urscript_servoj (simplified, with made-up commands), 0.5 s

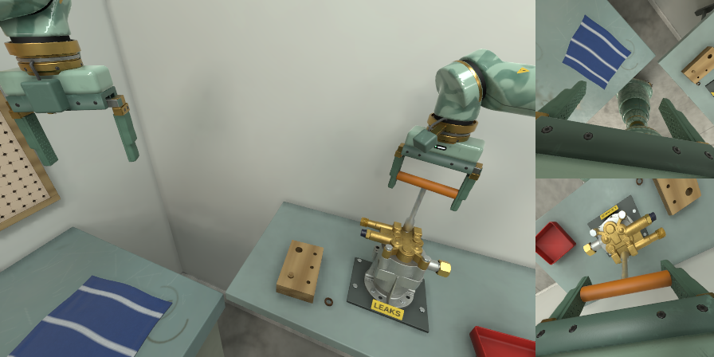R joints 125 52 -117 84 -107 108 -140, 520 -361 1121, 0 0 -100, 73 69 0, 104. L joints 133 33 -110 77 161 -122 83, 516 221 1239, 0 0 -100, 0 -100 0, 110. Torso joints 355. Base. Camera 149 -10 1413, 84 -9 -54, -11 -99 0
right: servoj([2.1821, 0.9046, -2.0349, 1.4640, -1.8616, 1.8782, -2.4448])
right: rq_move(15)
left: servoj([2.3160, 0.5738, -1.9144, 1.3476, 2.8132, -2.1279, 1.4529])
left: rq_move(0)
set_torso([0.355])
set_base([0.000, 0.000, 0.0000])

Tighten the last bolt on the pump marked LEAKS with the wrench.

right: servoj([2.1748, 0.9051, -2.0345, 1.4659, -1.8618, 1.8737, -2.4423])
right: rq_move(39)
left: servoj([2.3164, 0.5744, -1.9143, 1.3487, 2.8131, -2.1277, 1.4533])
